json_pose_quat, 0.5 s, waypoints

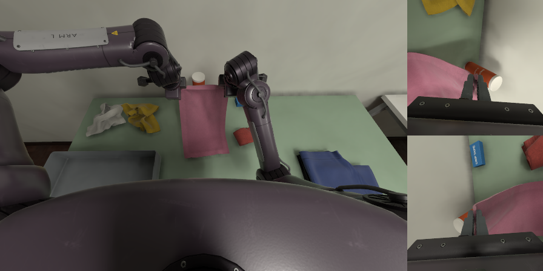R 566 -96 291, 58 1 -81, -81 -1 -58, 4. L 557 108 284, 56 1 -83, 83 1 56, 7. Base. Head 0 62. Camera 120 1 697, 47 0 -88, 0 -100 0
{"right": {"position": [0.566, -0.096, 0.291], "rotation": [0.219, -0.676, 0.670, -0.215], "gripper": 0.004}, "left": {"position": [0.557, 0.108, 0.284], "rotation": [0.207, 0.673, 0.679, 0.210], "gripper": 0.007}, "base": [0.000, 0.000, 0.000], "head": [0.001, 1.082]}

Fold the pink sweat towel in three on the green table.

{"right": {"position": [0.564, -0.089, 0.374], "rotation": [0.269, -0.658, 0.651, -0.266], "gripper": 0.000}, "left": {"position": [0.559, 0.117, 0.368], "rotation": [0.260, 0.654, 0.658, 0.266]}}
